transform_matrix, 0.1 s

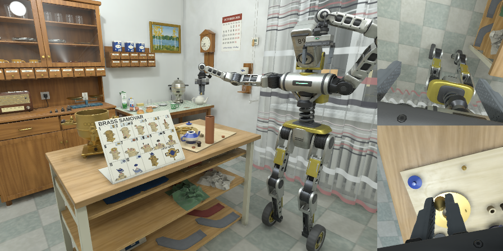R 305 -707 287, 0 0 -100, -19 98 0, 16. L 307 148 528, 0 0 -100, 0 -100 0, 110. Base. Camera 1530 655 524, -60 -75 -27, -78 62 -1
right matrix: -0.981 -0.195 0.005 0.305 -0.195 0.981 0.000 -0.707 -0.005 -0.001 -1.000 0.287; gripper: 0.016
left matrix: 1.000 0.000 0.000 0.307 0.000 -1.000 0.001 0.148 0.000 -0.001 -1.000 0.528; gripper: 0.110
base: 0.000 0.000 0.000

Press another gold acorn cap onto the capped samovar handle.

right matrix: -0.981 -0.195 0.004 0.305 -0.195 0.981 0.000 -0.707 -0.004 -0.001 -1.000 0.287; gripper: 0.000
left matrix: 1.000 0.000 -0.001 0.307 0.000 -1.000 0.001 0.148 -0.001 -0.001 -1.000 0.528
base: 0.029 0.000 0.000
